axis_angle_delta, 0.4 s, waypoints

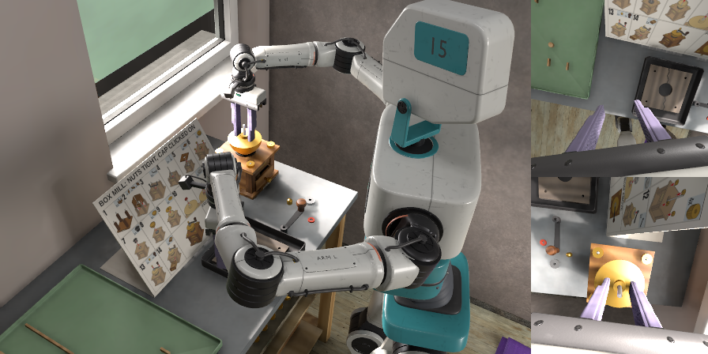R 541 -351 177, 0 0 -100, 94 -33 0, 40. L 450 139 197, 0 0 -100, 5 -100 0, 61. Base. Camera 140 1009 1215, 18 -74 -65, -97 -24 0

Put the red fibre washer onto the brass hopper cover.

right position: -1.5 0.8 7.7; rotation: 0.00 -0.01 -1.00 18.9; gripper: 3.6
base: 0.0 0.0 0.0
